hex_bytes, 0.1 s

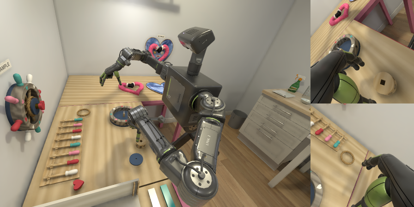R -231 411 848, 0 100 0, -94 0 -34, 96, tips 15 -12 123, 23 106 124, 6 106 125, -10 40 66, -21 39 60. L -14 521 537, -1 100 1, 9 1 -100, 78, tips 15 0 125, 24 -94 125, 6 -93 125, -10 -40 67, -21 -39 60. Base. Camera 609, 8 52 85, 99 -15 0

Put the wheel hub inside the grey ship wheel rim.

80080080080080080000080080080080080080080080080080080080080080080084F7FF7FD8018018F1322800800800800800800800800800800800800800800800800800800
